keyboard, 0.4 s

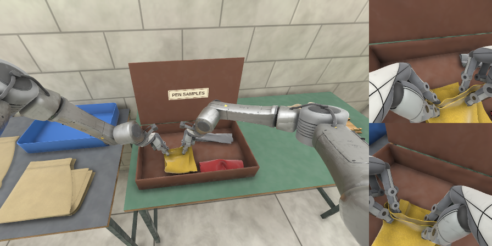R -2 630 473, -30 87 -39, -11 37 92, 0, tips 17 40 135, 26 53 135, 9 54 136, -11 46 60. L -85 627 464, 58 78 -24, 11 -37 -92, 0, tips 17 -39 136, 26 -51 135, 9 -53 137, -11 -46 60. Base. Camera 1510, 0 69 72, 100 0 0

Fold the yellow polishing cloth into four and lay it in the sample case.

R> f16 w14 k2 L> f16 w15 k2 e1
